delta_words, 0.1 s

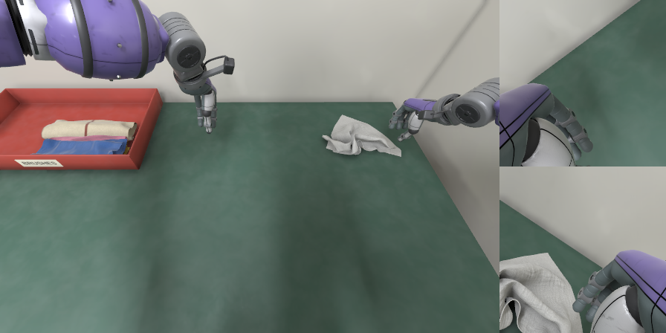R 423 444 446, 0 100 6, 5 -6 100, 31, tips 13 23 124, 23 70 127, 4 68 125, -12 67 122. L -103 395 418, 0 94 -34, 0 -34 -94, 16, tips 15 -32 125, 21 -62 125, 4 -62 126, -13 -63 122. Base. Head 0 54. Camera 550, 0 81 59, 100 0 0

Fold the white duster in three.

R right 12 down 17 away 11 cw 1 open 5t501498500i499503499m501503500r499505500 L close 1t500500500i500499500r500500500 B500500500 E499500
